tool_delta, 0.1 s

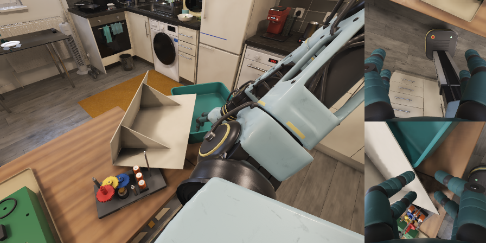R 86 485 449, -46 86 24, 68 51 -52, 28, tips 19 -22 131, 19 22 131, -19 22 131, -19 -22 131. L -347 279 -171, 0 100 0, 42 0 91, 112, tips 19 66 131, 19 -66 131, -19 -66 131, -19 66 131. Base. Head -65 44. Camera 623, 0 70 72, 100 0 0

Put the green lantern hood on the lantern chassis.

R489509507520491477501t500500500i500500500m500500500r500500500 L499500500500500500500 B500500500
